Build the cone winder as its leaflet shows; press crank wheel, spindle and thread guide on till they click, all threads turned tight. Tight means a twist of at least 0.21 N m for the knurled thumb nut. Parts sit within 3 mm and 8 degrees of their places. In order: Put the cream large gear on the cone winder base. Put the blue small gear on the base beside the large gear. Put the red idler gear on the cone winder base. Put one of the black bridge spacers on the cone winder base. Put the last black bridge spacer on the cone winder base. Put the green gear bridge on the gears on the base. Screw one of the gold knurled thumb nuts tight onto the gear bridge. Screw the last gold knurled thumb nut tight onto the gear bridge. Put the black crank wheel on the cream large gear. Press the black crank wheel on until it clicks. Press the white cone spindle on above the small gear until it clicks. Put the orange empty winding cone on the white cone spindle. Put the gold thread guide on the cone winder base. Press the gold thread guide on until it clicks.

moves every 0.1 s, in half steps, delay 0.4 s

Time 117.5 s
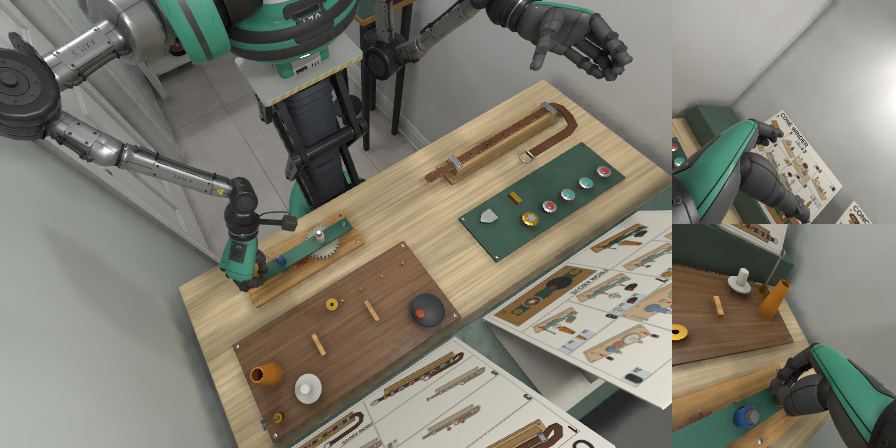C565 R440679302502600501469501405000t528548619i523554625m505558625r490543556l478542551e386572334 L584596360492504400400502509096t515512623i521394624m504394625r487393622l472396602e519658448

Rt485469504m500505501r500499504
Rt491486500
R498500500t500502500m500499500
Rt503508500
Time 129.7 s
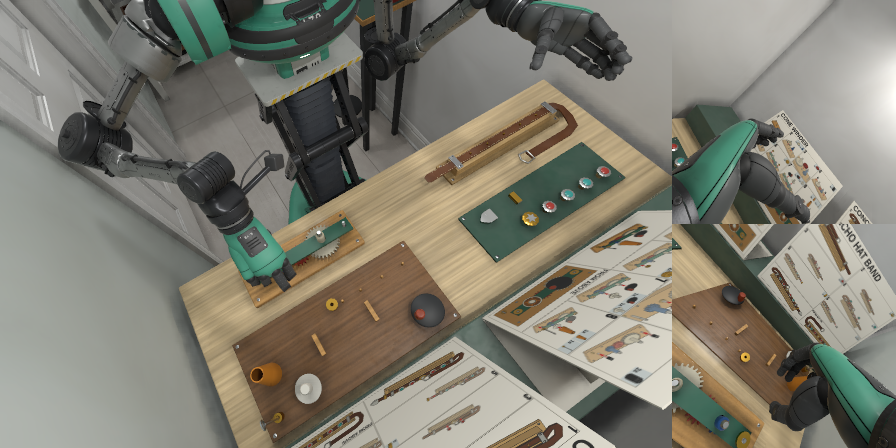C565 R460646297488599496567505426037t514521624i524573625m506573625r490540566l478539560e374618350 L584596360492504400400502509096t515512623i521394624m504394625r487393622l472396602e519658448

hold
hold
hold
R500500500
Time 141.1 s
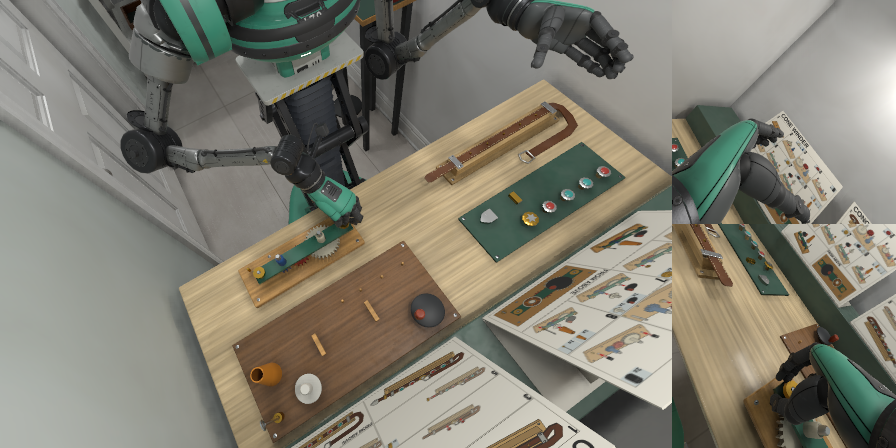C565 R488678338500600499589500454024t517530624i523565625m507572627r490541561l478540556e383639364 L585596361492504400400502508096t515512623i521394624m504394625r487393622l472396602e519658448

R531498532i501500500
R527498544i500501500m500501501r500499501
R526500547t508504500r500499501l500499501
R501498549t511510500
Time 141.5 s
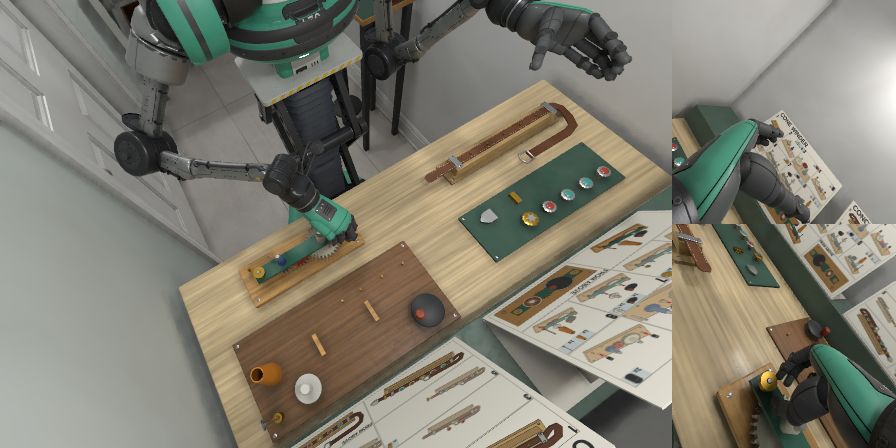C565 R487678328499600500588501453021t515528624i523565625m506564624r490541564l478540557e384638361 L584596360491504400400502509096t515512623i521394624m504394625r487393622l472396602e519658448

R474498540t508512499
R465500502t501503500
R469500460t498500500l501500501
R465502437t497498500
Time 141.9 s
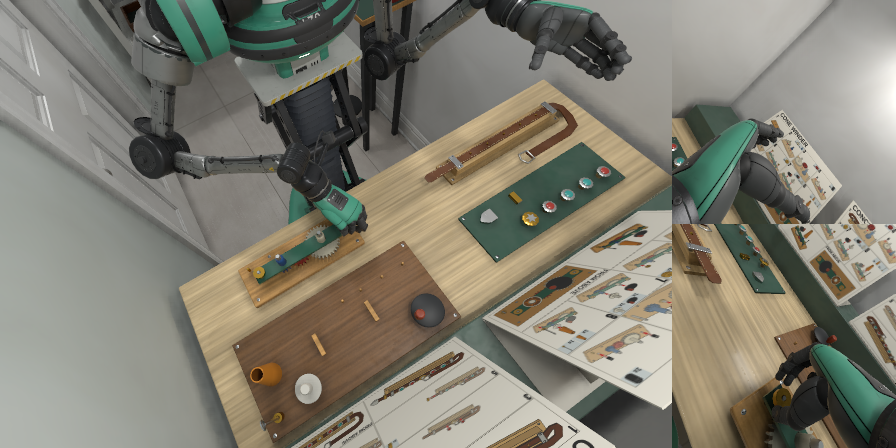C565 R492678336499600500588501453030t511520625i524565625m506565625r490541565l478540558e388641362 L584596360491504400400502509096t515512623i521394624m504394625r487393622l472396602e519658448

R463504436m498492497
R494504454m499491497
R532502480i498491498m500498499
R541498510
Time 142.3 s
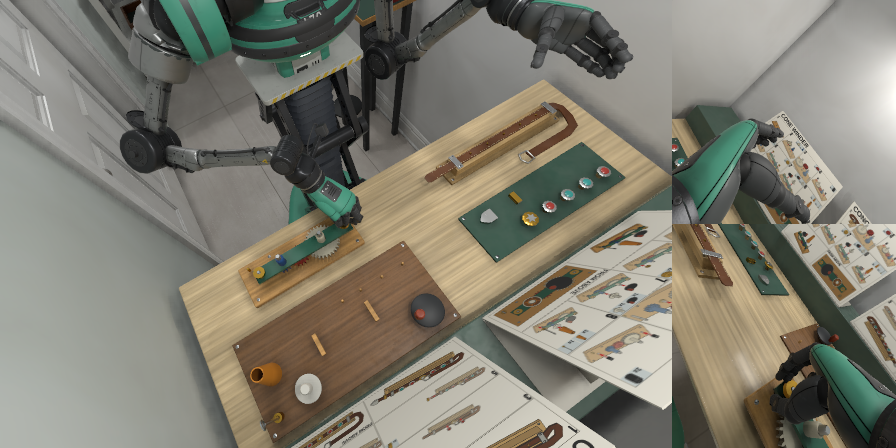C565 R488678338500600499589500454024t517530624i523565625m508573627r490540566l478539559e383639363 L585596361492504400400502508096t515512623i521394624m504394625r487393622l472396602e519658448

R530498534i500499500m500501501
R527498544i501501501m500501501
R526498545t507504500
R504498547t510510500
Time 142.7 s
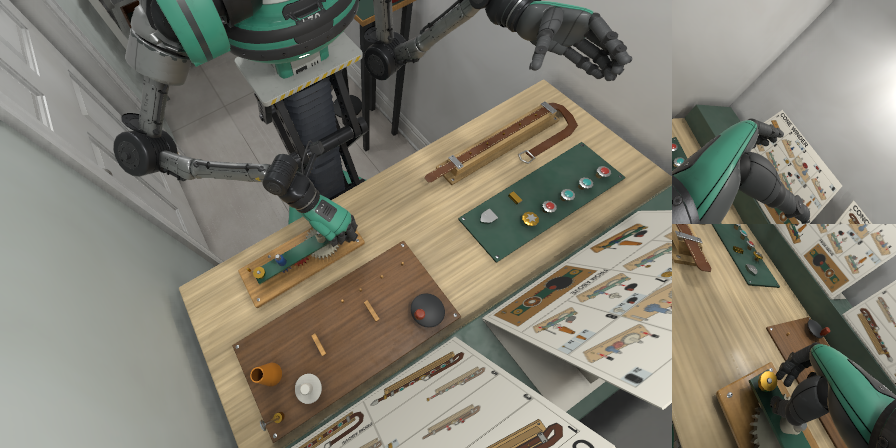C565 R487678328499600500588501453021t515528624i523565625m506564624r490540566l479539560e384638361 L584596360491504400400502509096t515512623i521394624m504394625r487393622l472396602e519658448

R474500540t507512499
R465500502t502503500
R468500462t499499500
R465502439t498498500
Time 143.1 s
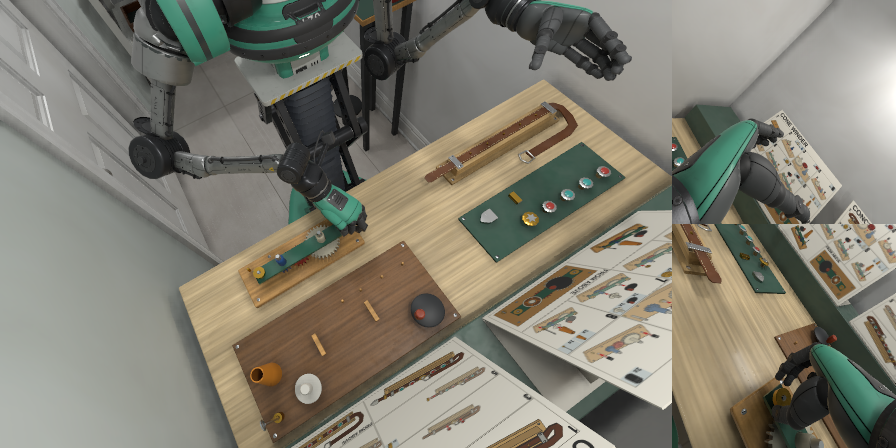C565 R492678336499600500588501453030t511520625i524565626m506565625r490540566l479539560e388641362 L584596360491504400400502509096t515512623i521394624m504394625r487393622l472396602e519658448

R463504438m499492498
R494504454i498495499m499491497
R533502478i497490498m500498499
R541498508i499496499
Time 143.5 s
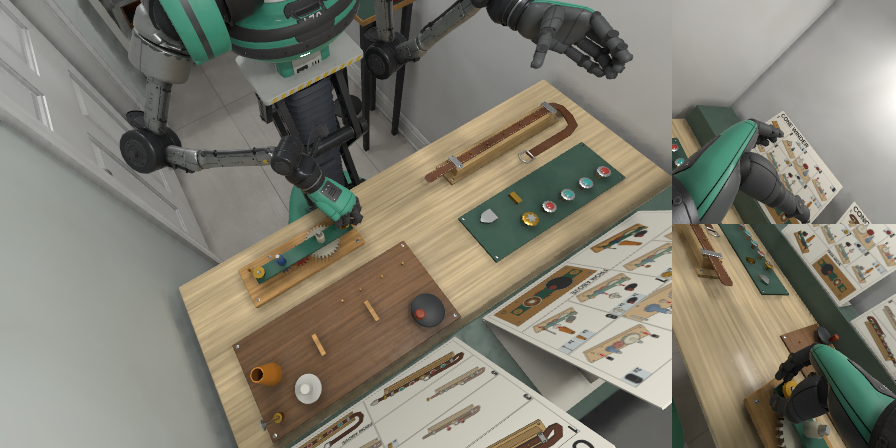C565 R488678338500600499589500454025t517530625i524565626m508573627r490540566l479539560e383638363 L585596361492504400400502508096t515512623i521394624m504394625r487393622l472396602e519658448

R530498534i500499500
R527498544i501501500m500501500
R526498547t507504500
R504498547t510510499i500501500
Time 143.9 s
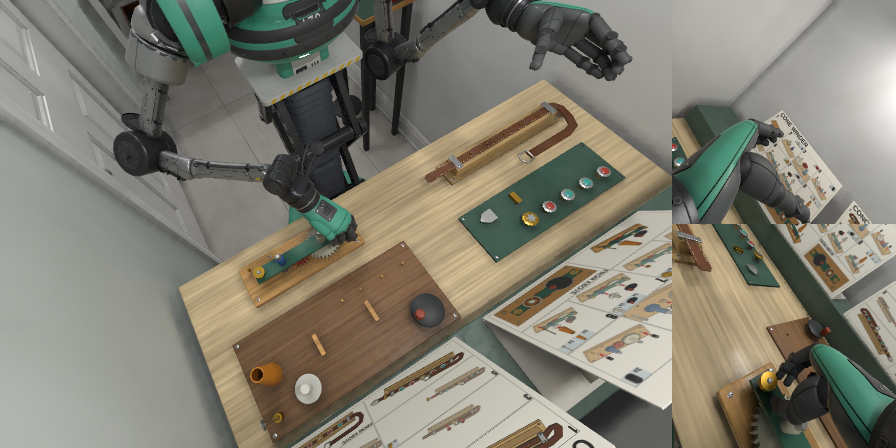C565 R487679328499600500588501453021t515528624i524565626m506564625r490540566l479539560e384638360 L584596360491504400400502509096t515512623i521394624m504394625r487393622l472396602e519658448

R474500540t507511498
R465500502t501503499
R468500462t499499500
R465500439t498498501
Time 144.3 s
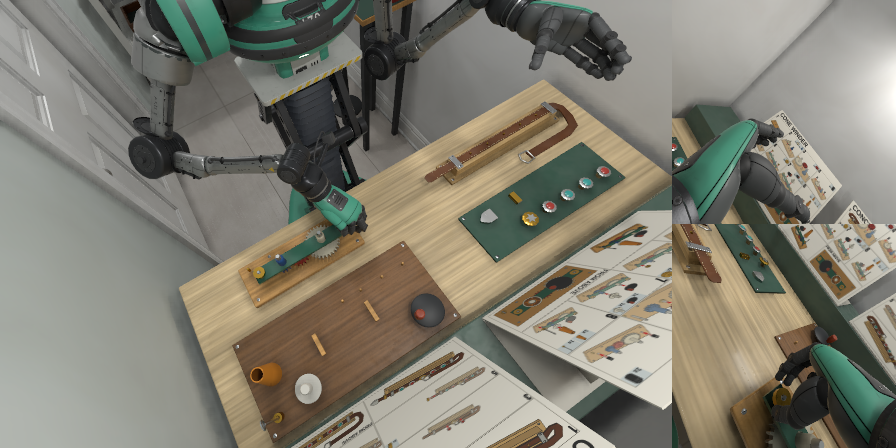C565 R492678336499600500588501453030t511520625i524565625m506565625r490540566l479539560e388641362 L584596360491504400400502509096t515512623i521394624m504394625r487393622l472396602e519658448

R463504436m498492498
R495504452m499490498
R533502478i498490498m500497500
R541498510i499497499m500500501
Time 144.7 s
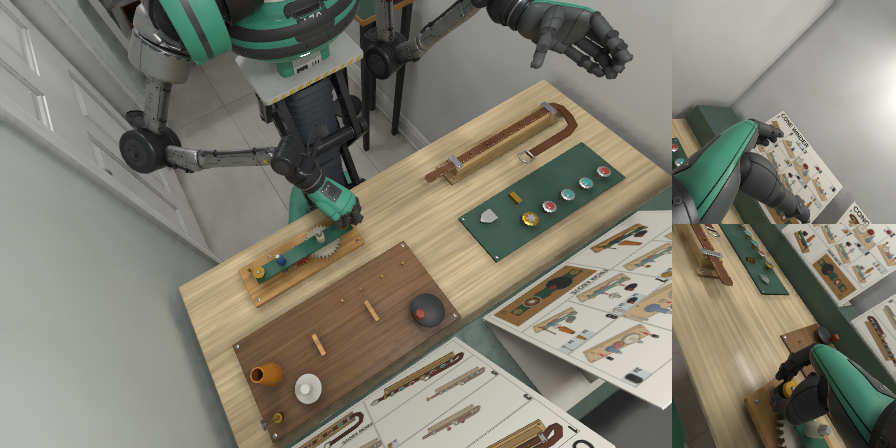C565 R488678338500600499589500454024t517530624i524565625m508573627r490540566l479539560e383638363 L585596361492504400400502508096t515512623i521394624m504394625r487393622l472396602e519658448

R530498534m500502500
R527498544i500501501
R529498544t507504500
R523498529t510510499
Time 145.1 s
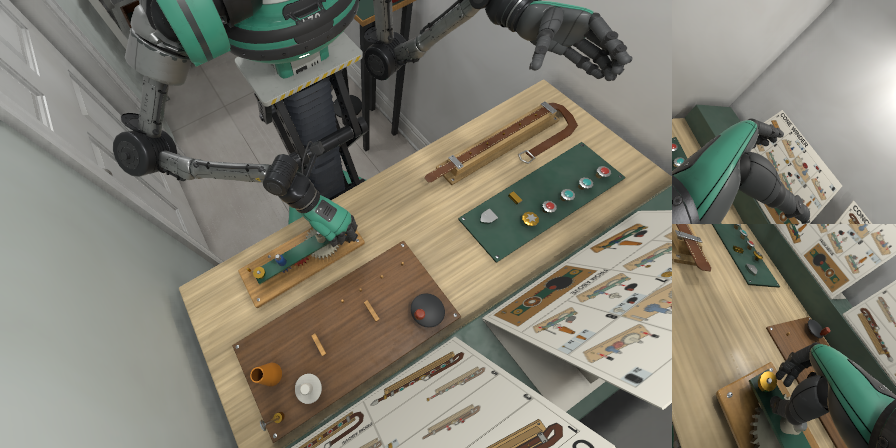C565 R487679328499600500588501453022t515528625i524565625m506564625r490540566l479539560e384637360 L584596360491504400400502509096t515512623i521394624m504394625r487393622l472396602e519658448

Rt507512498
Rt501503499
Rt498499500
hold
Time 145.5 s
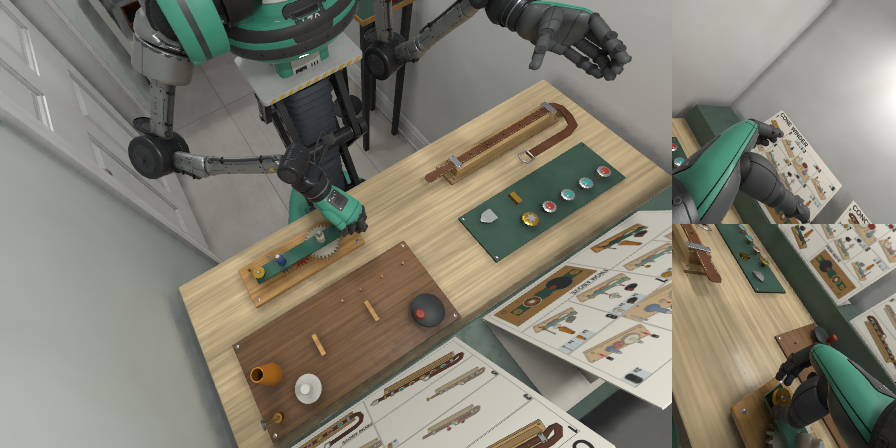C565 R492679336499600500588501453031t511520625i523565626m506565625r490540566l479539560e388641362 L584596360491504400400502509096t515512623i521394624m504394625r487393622l472396602e519658448

hold
hold
R498500502
hold
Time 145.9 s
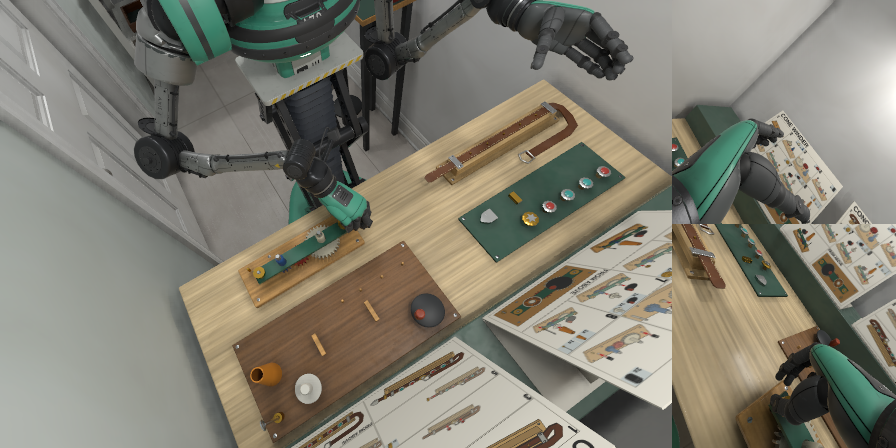C565 R494679337499600500588501453021t516530624i523565626m506566625r490540566l479539560e390642362 L584596360492504400400502509096t515512623i521394624m504394625r487393622l472396602e519658448

hold
hold
R480500521
R462500532
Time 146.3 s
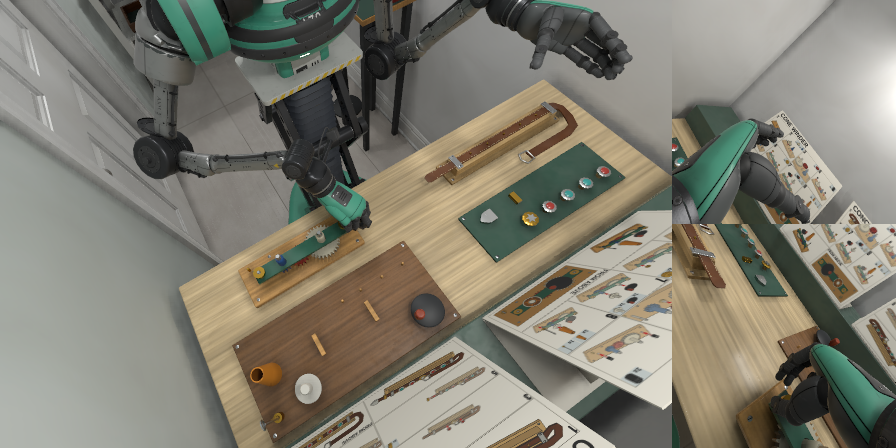C565 R494678337499600500588501453022t515529624i523565626m506566625r490540566l479539560e389642362 L584596360492504400400502509096t515512623i521394624m504394625r487393622l472396602e519658448

R461500503
R470500462
R465500437m499496499
R463502434m498489498
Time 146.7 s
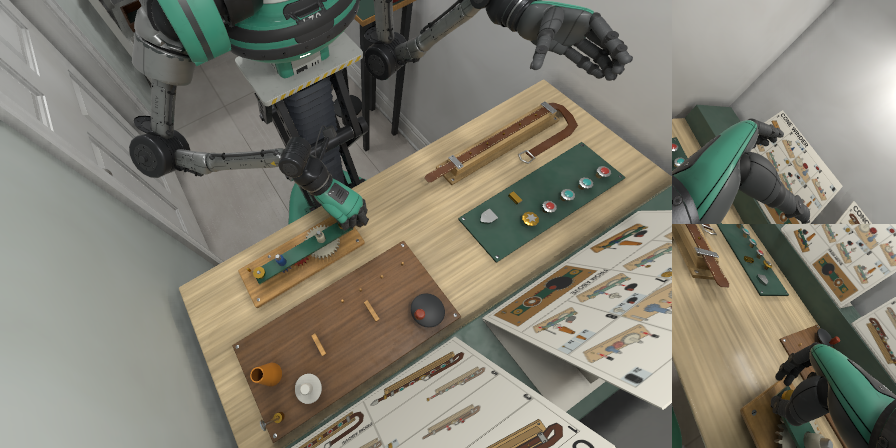C565 R491679340499600500588501453022t515529624i523565626m506566625r490540566l479539560e387641363 L584596360491504400400502509096t515512623i521394624m504394625r487393622l472396602e519658448

R493504452i499494498m499488497
R531504477i498489497m500497499
R541500510i500496499m500501500
R530498534i500500501
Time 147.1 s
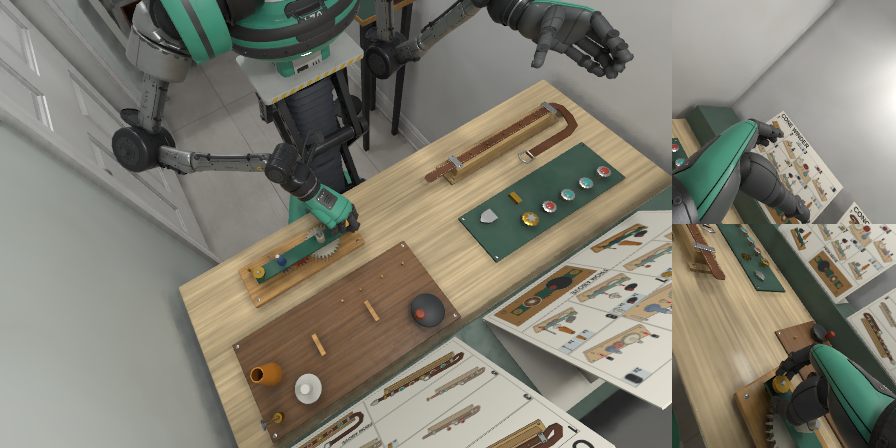C565 R485678333499600499589500454029t515528624i525574627m506570626r490540566l479539560e381636362 L585596361492504400400502508096t515512623i521394624m504394625r487393622l472396602e519658448

R527498544i500501501
R526498545t506503500i500501500
R502498547t509509500
R474500540t506510499
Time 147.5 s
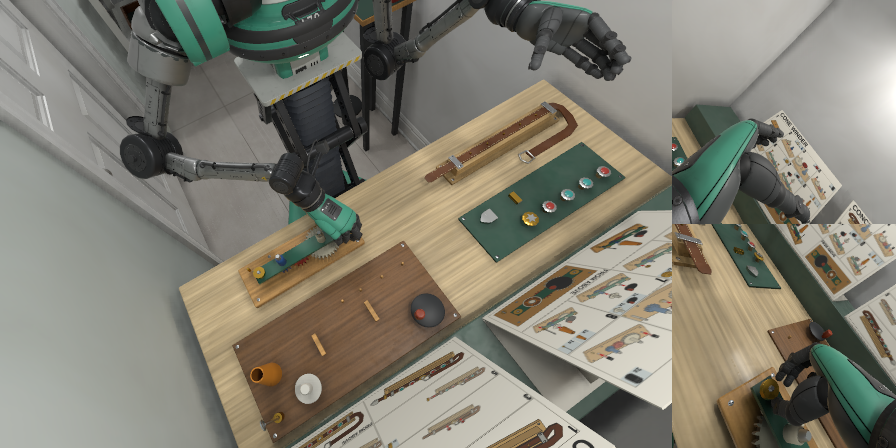C565 R489679330499600500588501453022t512527624i524564625m506564625r490540566l479539560e385638360 L584596360491504400400502509096t515512623i521394624m504394625r487393622l472396602e518658448

R465500502t501502500
R468500462t499499500
R465502437
R461504434t499499500m498491498
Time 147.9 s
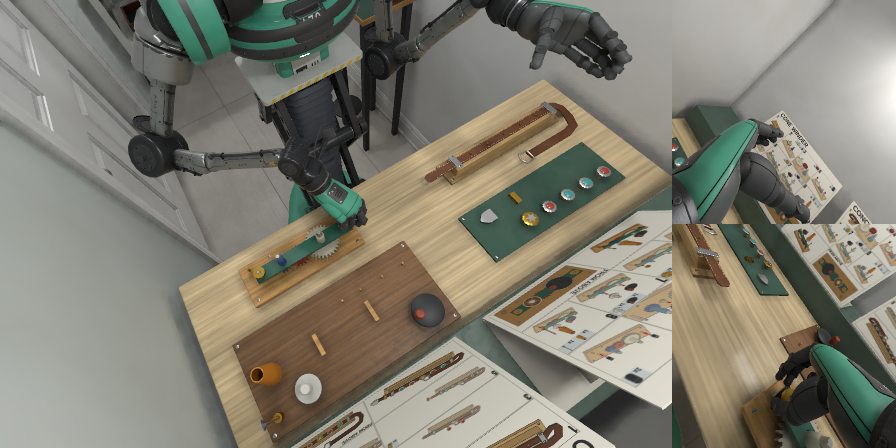C565 R491679340499600500588501453022t516528625i524565625m506565625r490540566l479539560e387641363 L584596360492504400400502509096t515512623i521394624m504394625r487393622l472396602e519658448

R493504452m499489497
R531502477t499500500i498489498m500497499
R541498510i499496499m500501500
R530498534i500499500
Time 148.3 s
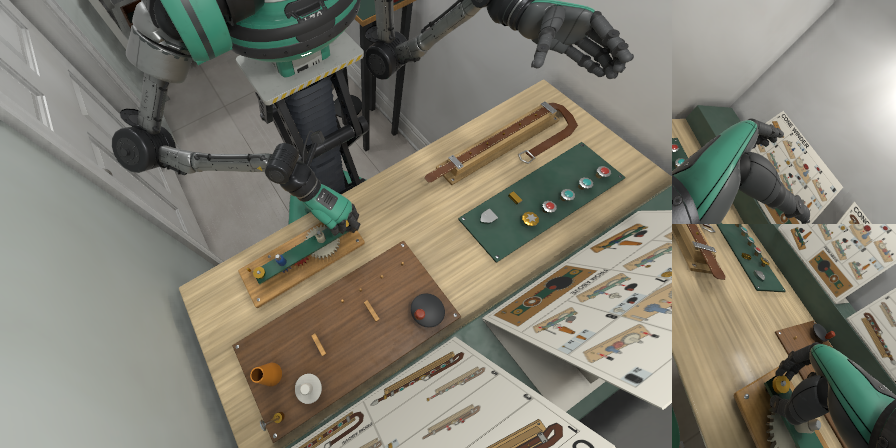C565 R485678333500600499589500454028t516528624i526574627m506570626r490540566l479539560e381636362 L585596361492504400400502508096t515512623i521394624m504394625r487393622l472396602e519658448

R527498544i500501501
R524498545t506503500
R502498547t509508499
R474500540t506509499
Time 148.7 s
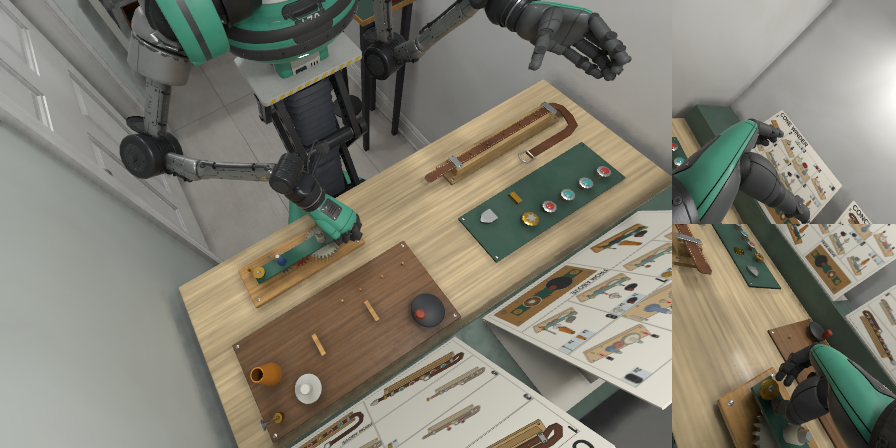C565 R489679330499600500588501453022t512527624i523564625m506565625r490540566l479539560e385638360 L584596360491504400400502509096t515512623i521394624m504394625r487393622l472396602e518658448

R465502502t501502500
R469500460t499500500
R465500439m500496499
R461502434t499499500m498490498
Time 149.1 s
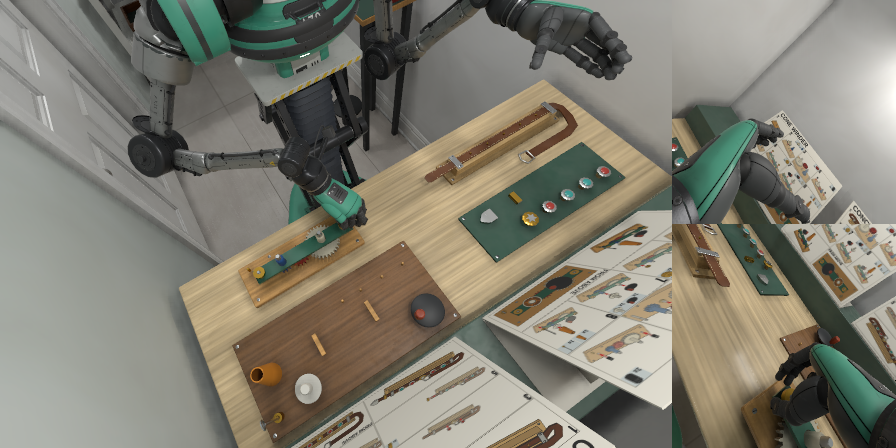C565 R491679340499600500588501453023t516528624i524565626m506566625r490540566l479539560e387641363 L584596360492504400400502509096t515512623i521394624m504394625r487393622l472396602e519658448

R491504448i498496499m499487497
R529504473i497489497
R539500507i499494498m499500500
R529498532i500499500m500502501
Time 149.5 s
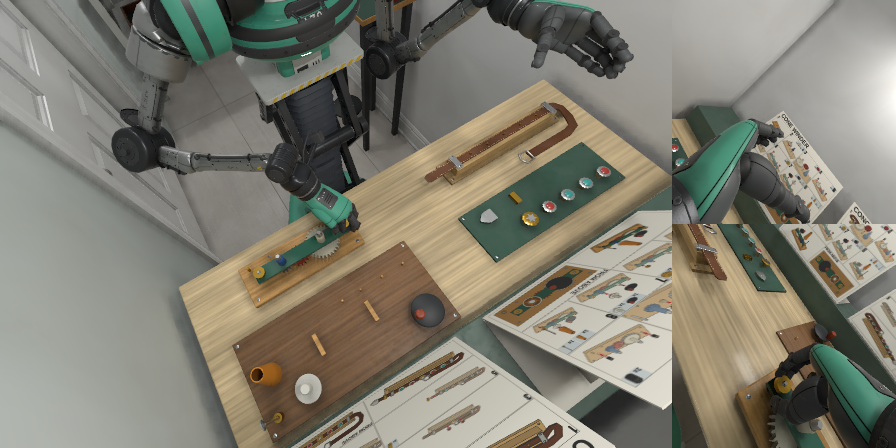C565 R486678334500600500589500454029t516529624i527573627m507573627r490540566l479539560e381636362 L585596361492504400400502508096t515512623i521394624m504394625r487393622l472396602e519658448

R527498544i500501501
R526498547i500502501
R502498553t513506500i500501500e494504511
R476498542t510511499e467486512
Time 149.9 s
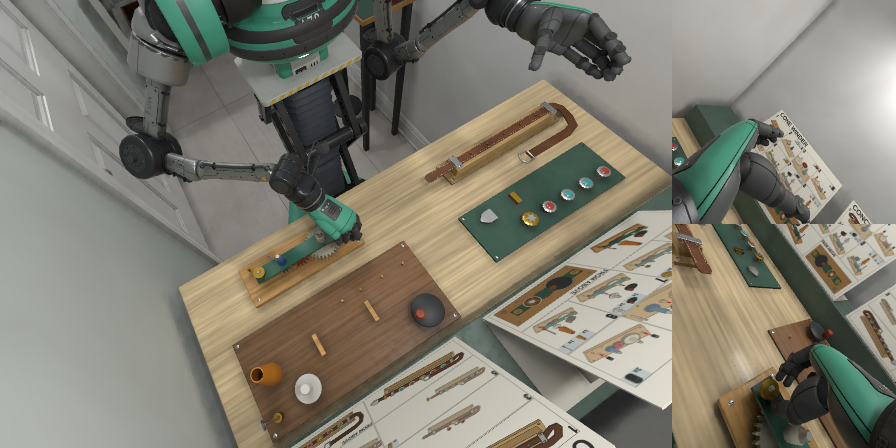C565 R489679330499600500588501453021t513527624i523563625m506564625r490540566l479539560e385638360 L584596360491504400400502509096t515512623i521394624m504394625r487393622l472396602e519658448

R465500502t502503500
R468498462t499500500
R465502439t498499500
R462504432m498491497
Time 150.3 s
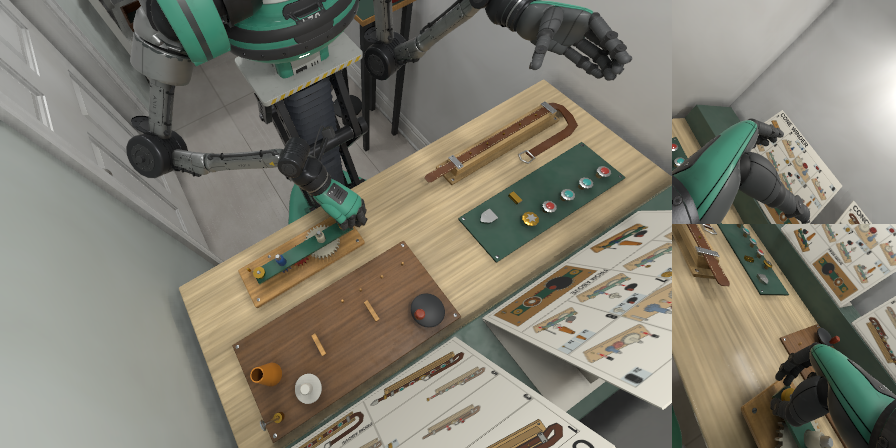C565 R491679340499600499588501453023t516527624i523565625m506565626r490540566l479539560e387641362 L584596360492504400400502509096t515512623i521394624m504394625r487393622l472396602e519658448

R491504448m498486495
R527502473i497489498m499495498
R539498507i499495499m499500500
R530498534i500499500m500502501
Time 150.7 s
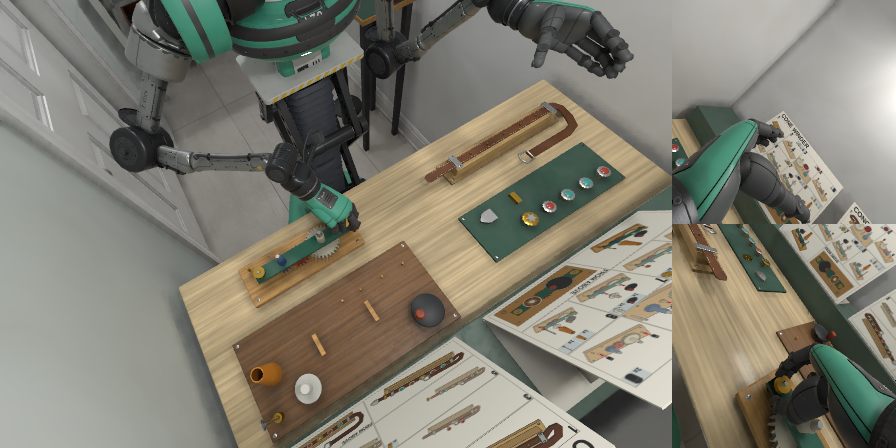C565 R486678334500600500589500454029t516529624i526573627m507573628r490540566l479539560e380635361 L585596361492504400400502508096t515512623i521394624m504394625r487393622l472396602e519658449

R527498544i500501500
R526498545
R503498551t513506500
R476498542t510510499
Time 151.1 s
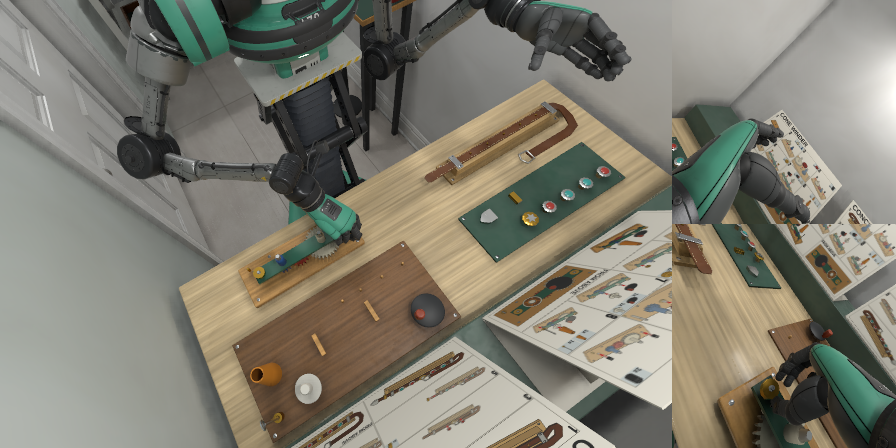C565 R489679330499600500588501453021t512528624i523564625m506564624r490540566l479539560e385637359 L584596360491504400400502509096t515512623i521394624m504394625r487393622l472396602e518658448

R465500504t502503500
R468500462t499500500
R465502437t497499500
R460502432t498495500i500504500m498495498
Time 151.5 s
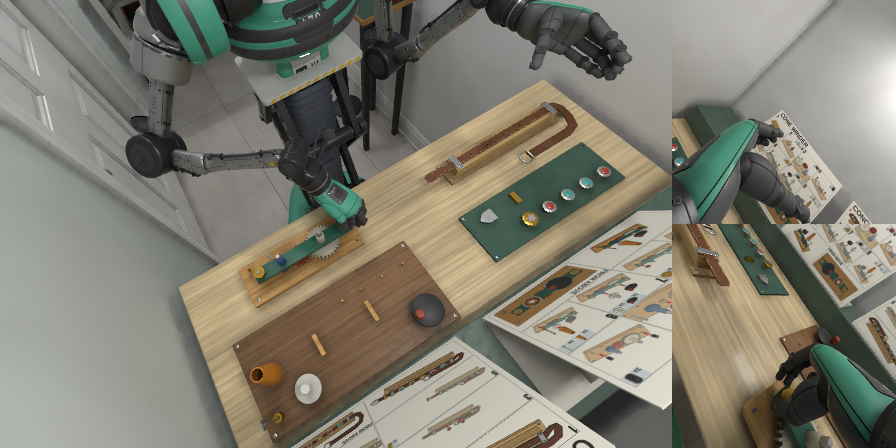C565 R491679340499600499588501453022t516528624i523565625m506565625r490540566l479539560e386640362 L584596360492504400400502509096t515512623i521394624m504394625r487393622l472396602e518658448

R481502458t499492500i499504500m498495497
R510502490i498497499m499502499
R523500510i499500499m500504500
R519498516
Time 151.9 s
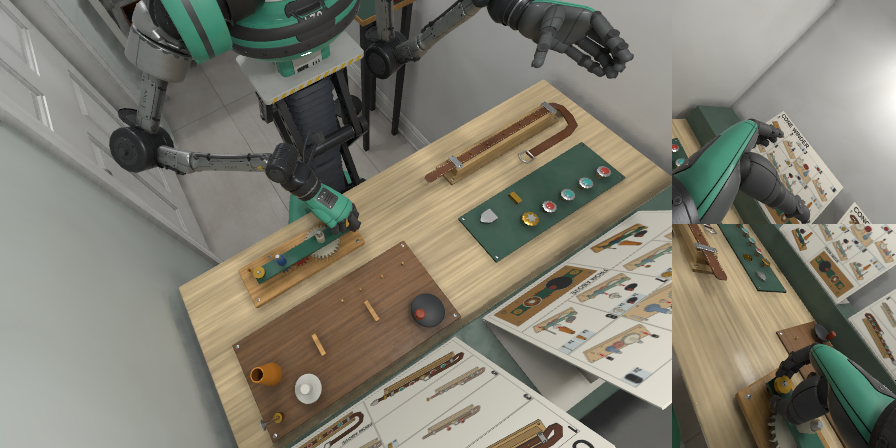C565 R486678334500600500589500454029t516529624i526573626m507573627r490540566l479539560e380635361 L585596361492504400400502508096t515512623i521394624m504394625r487393622l472396602e519658449

R515498517
R510500514i501500500
R502500509
hold
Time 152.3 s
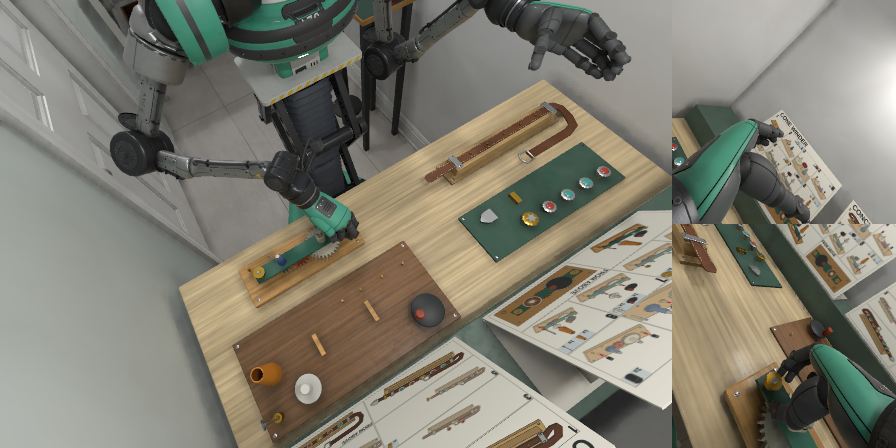C565 R486679332499600500588501453035t515522624i523572625m506572625r490540566l479539560e382636360 L584596360491504400400502509096t515512623i521394624m504394625r487393622l472396602e518658448

hold
hold
hold
hold
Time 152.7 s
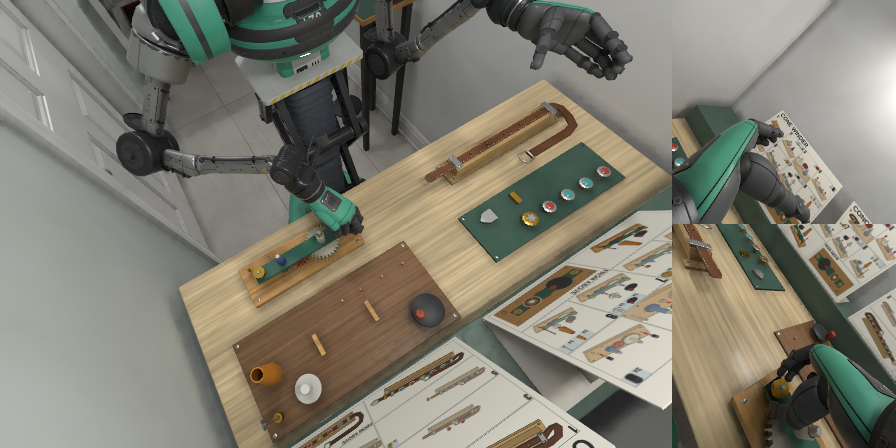C565 R488679334499600500588501453036t515521624i524572625m506572625r490540566l479539560e383637361 L584596360491504400400502509096t515512623i521394624m504394625r487393622l472396602e519658448

R502500500
hold
R502500500
hold
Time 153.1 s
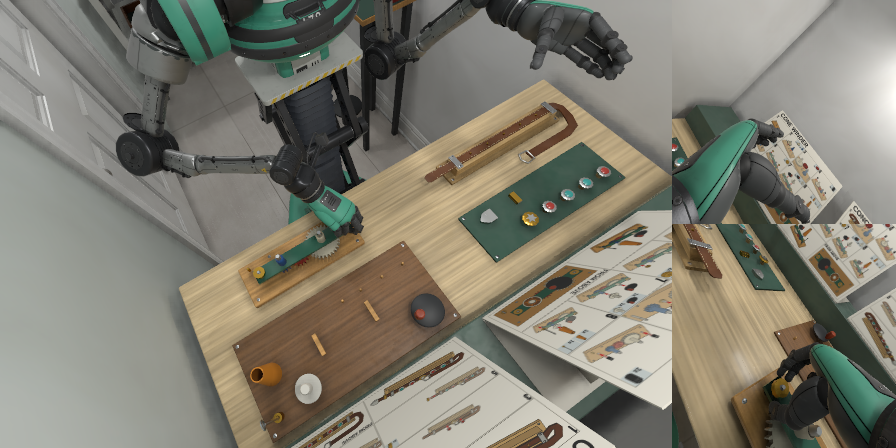C565 R488679334499600500588501453036t515521624i524572625m506572625r490540566l479539560e383637361 L584596360492504400400502509096t515512623i521394624m504394625r487393622l472396602e519658448

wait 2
R500500498
Rt500502500i500499500m500498500
R502500498t500505500i500497500m500496500
Rm500495500
Rt500504500i500496500m500496500
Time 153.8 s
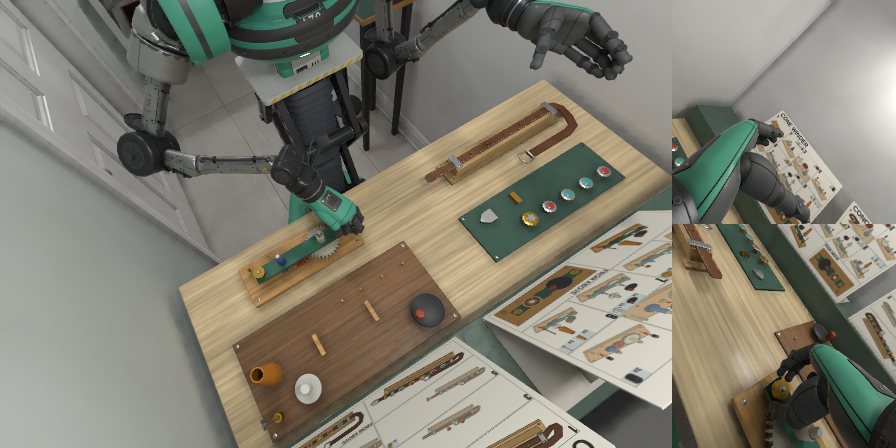C565 R488679334499600500588501453036t515521624i524572625m506572625r490540566l479539560e384638361 L584596360492504400400502509096t515512623i521394624m504394625r487393622l472396602e519658448

Rt500503500m500496500
Rt500499500i500497500m500496500
Ri500497500m500496500
Ri500497500m500495500
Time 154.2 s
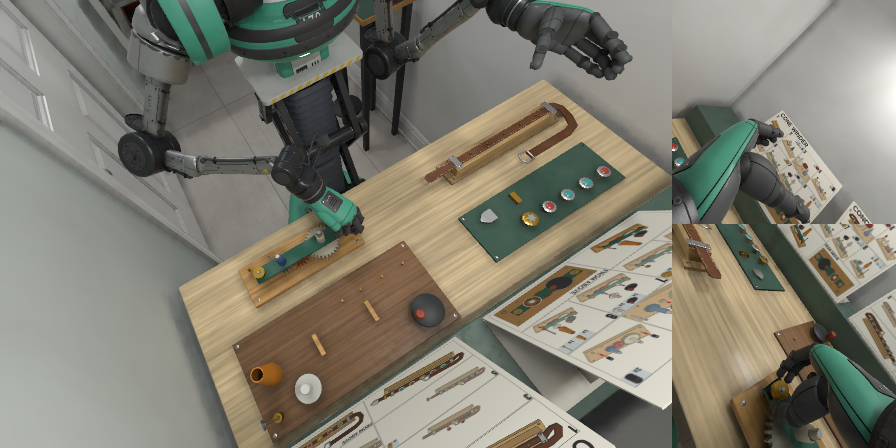C565 R489679334499600500588501453029t515525624i524570625m506569625r490540566l479539560e384638361 L584596360492504400400502509096t515512623i521394624m504394625r487393622l472396602e519658448

Ri500497500m500501500
Ri500497501m500501500
Ri500497501
hold
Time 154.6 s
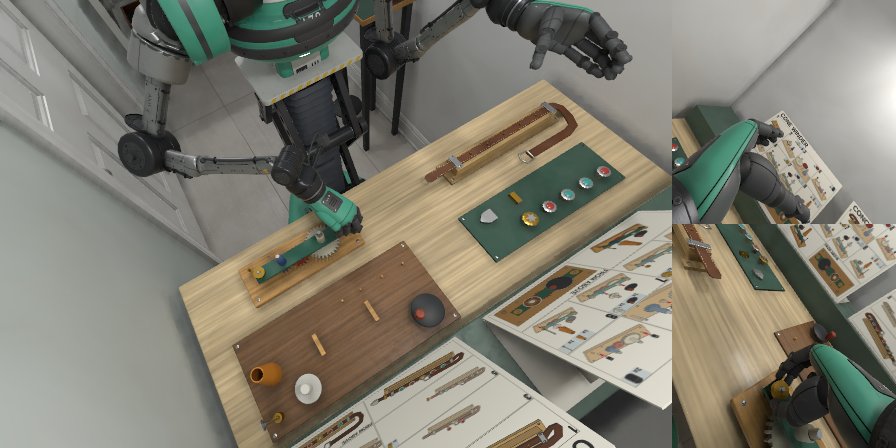C565 R489679334499600500588501453024t515525624i524565625m506563625r490540566l479539560e384638361 L584596360492504400400502509096t515512623i521394624m504394625r487393622l472396602e519658448

Rt501512498i499495498m500494498r500500499l500500499
Rt502521494i498491496m499490496r500500497l500500497
R498500500500502500500t502518495
R500498500500512500500t502520493i498490496m499491496r500500497l501500497
R500498500500522500500t502519494r500500497
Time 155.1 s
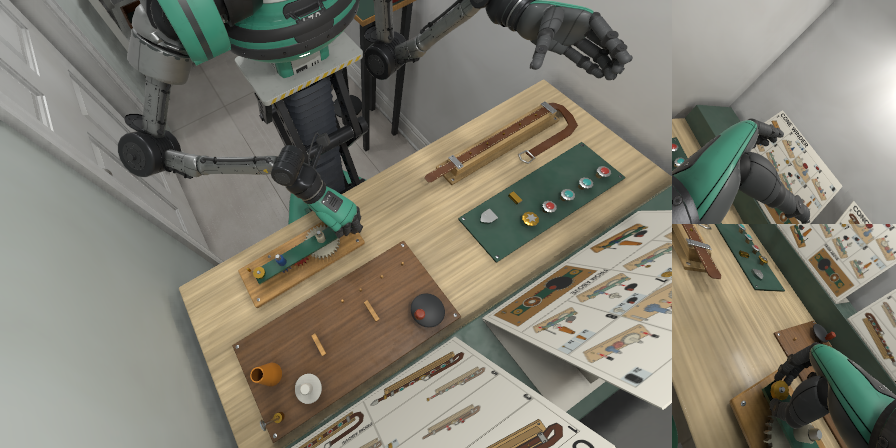C565 R489679334499600500588501453024t515525624i524563626m506564625r490540566l479539560e384638361 L584596360492504400400502509096t515512623i521394624m504394625r487393622l472396602e519658448

R500498500500528500500l501501498
R500498500500528500500r500500497l500500498
R502498500500528502500t505520494i498489497m500490496l500500498
R500498500498528502500t507523492i498488496m500489495r500501497l500500498
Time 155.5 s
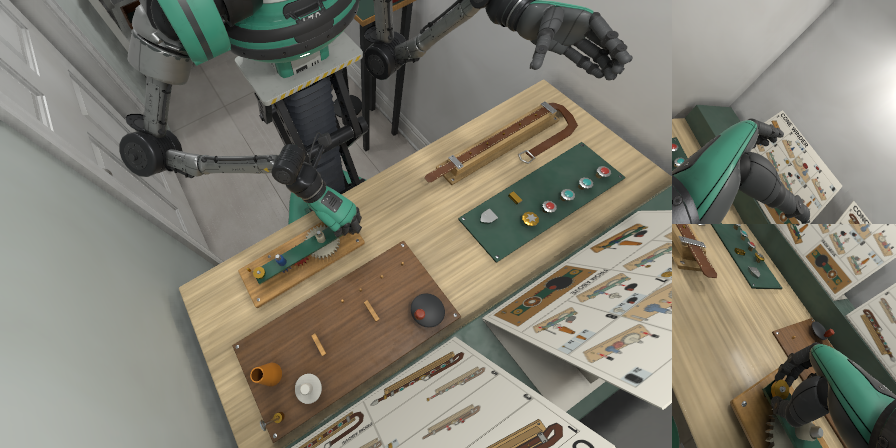C565 R489679334499600500585501448019t514528624i524562625m505562625r490540562l479539556e384638361 L584596360492504400400502509096t515512623i521394624m504394625r487393622l472396602e519658448

R500498500498530500500t508526491i498487496m500487495l500501498
R502498500500530500500t509528490i497487495m500487494r500501498
R502498500500528500500r500501498l500501499
R500498500500526500500t511528489l500501499
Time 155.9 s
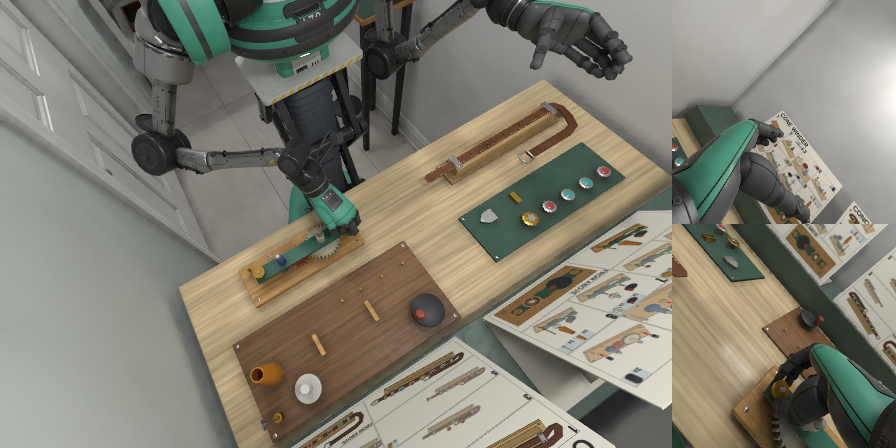C565 R489679334499600500573501432019t511528623i524561625m506562625r490540559l479540554e387642365 L584596360492504400400502509096t515512623i521394624m504394625r487393622l472396602e519658448

R500498500500522502500
R500498500500514502500t514528489m499486493r499502499
R500498500500510500500
R500498500500510500500
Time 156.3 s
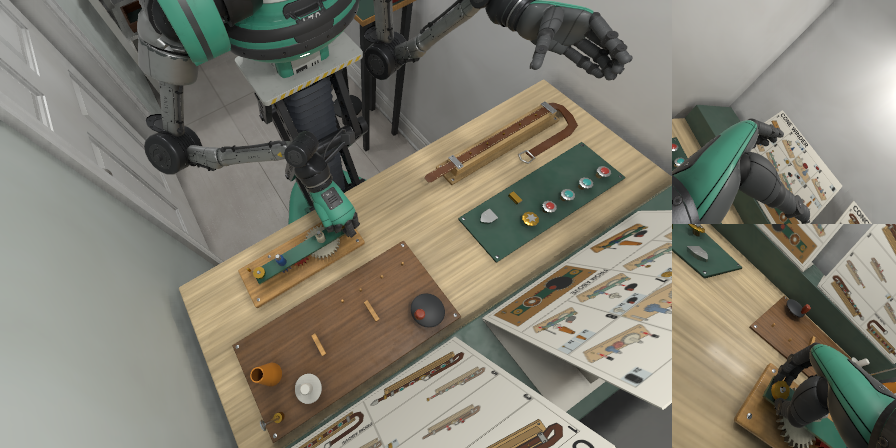C565 R489679334499600500557501418018t509529623i524561625m507563625r490541557l478541552e391646369 L584596360492504400400502509096t515512623i521394624m504394625r487393622l472396602e519658448

R502498500500512500500
R502498500500512500500t515528489
R502498502500510500500
R502498502500510502500t516529489
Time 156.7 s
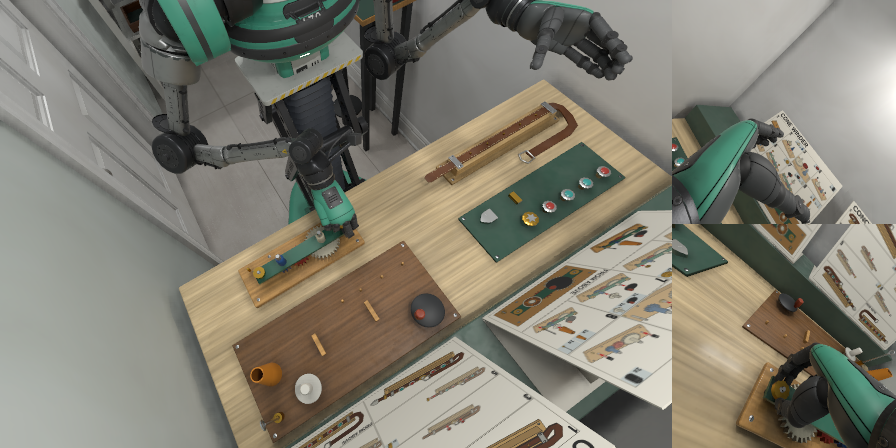C565 R489679334499600501549501413018t509529623i524561625m507563625r490543556l478542551e394648371 L584596360492504400400502509096t515512623i521394624m504394625r487393622l472396602e519658448

R502498500500512502500
R500498500500512500500
R498498500500510500500t504526490m498484493
R498498500500510500500
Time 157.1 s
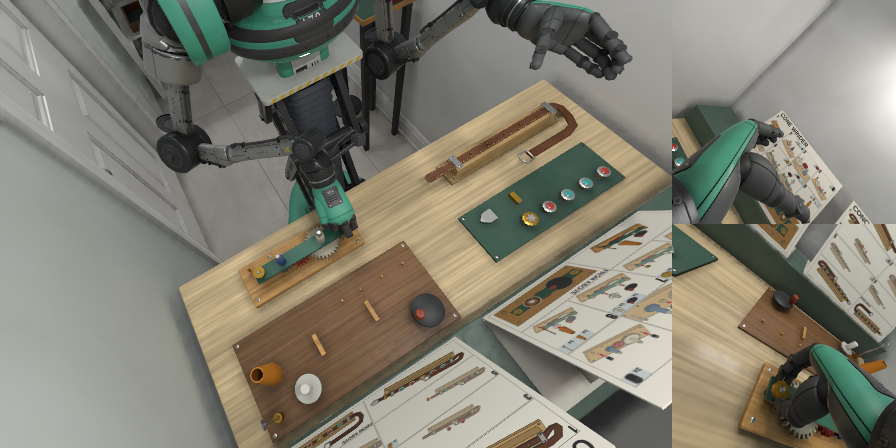C565 R489679334499600501543501410018t510529623i524561625m507563625r490543556l478542551e396649372 L584596360491504400400502509096t515512623i521394624m504394625r487393622l472396602e519658448

hold
Rt503526489i499489496
hold
hold
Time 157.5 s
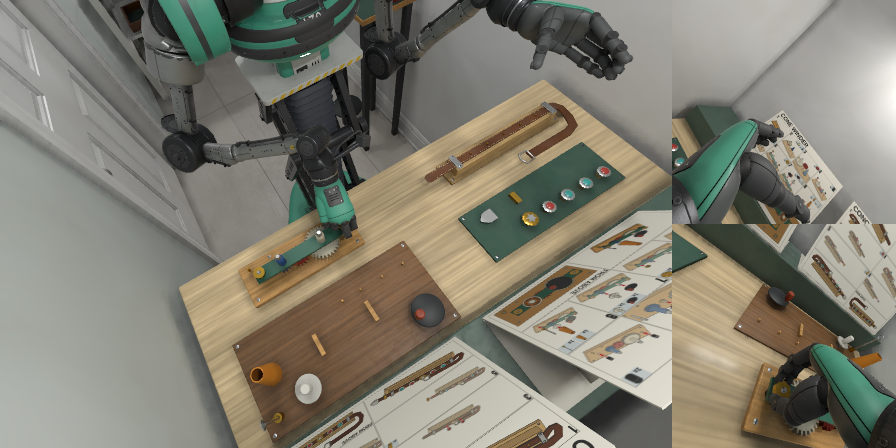C565 R489679334499600501536501407017t519530624i523560624m506564625r490543556l478542551e398651373 L584596360492504400400502509096t515512623i521394624m504394625r487393622l472396602e519658448

Rt501514496i499495498m500492497
Rt501500500i499500500m500499500
Rt501499500i499501500m500501500
Rt501499500i499502500m500501500
Rt500499500i500502500m500502500
Rt500498500i500502500m500502500
Rt498493500i500509500m500507500r500498504l501498502
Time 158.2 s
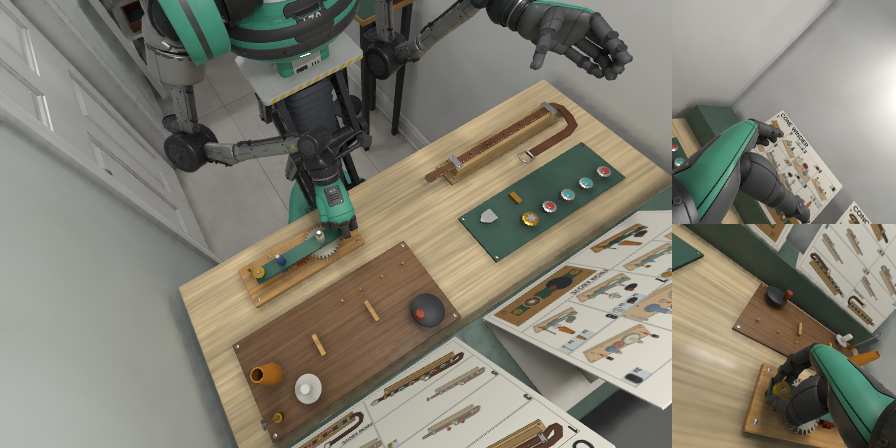C565 R489679334499600501534501406018t518529624i524560624m505564625r490543556l478542551e399651373 L584596360492504400400502509096t515512623i521394624m504394625r487393622l472396602e519658448

Rt497494500i500511500m501505500r500499504l501498503
Ri500507501r500498507l500498505
Rt498499501m501501500l500499504
Rr500500503
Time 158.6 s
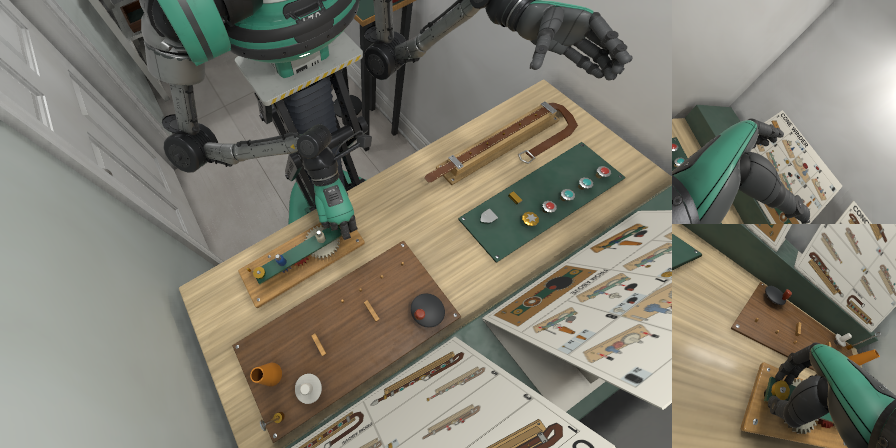C565 R489679334499600501534501406025t519526624i524564625m505567625r490543556l478542551e398651373 L584596360491504400400502509096t515512623i521394624m504394625r487393622l472396602e518658448

Rt499501500r500500502l501500502
Rr500500502
Rl501500502
Rr500500502
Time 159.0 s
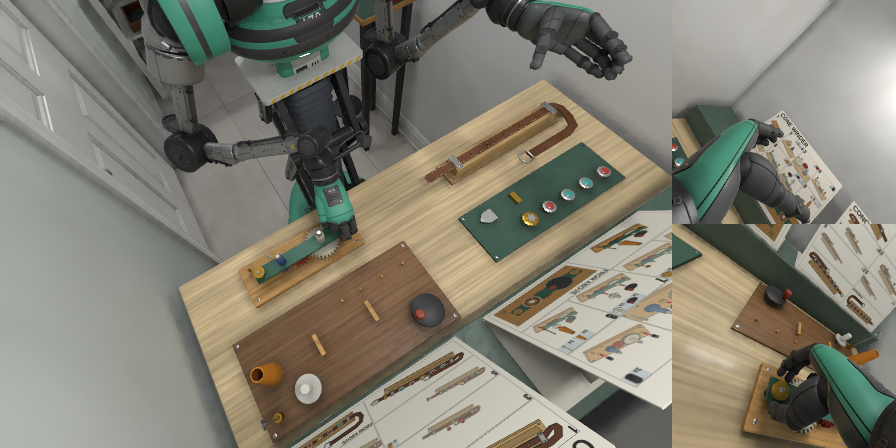C565 R489679334499600501534501406037t516521624i524573626m506572625r490541563l478539557e399651373 L584596360491504400400502509096t515512623i521394624m504394625r487393622l472396602e518658448

R500500500500498500500l500500501
R500500500500494500500e492494490
R500500500500488500500
R500498500500482500500
R498500500500476500500
R498500502500472498500
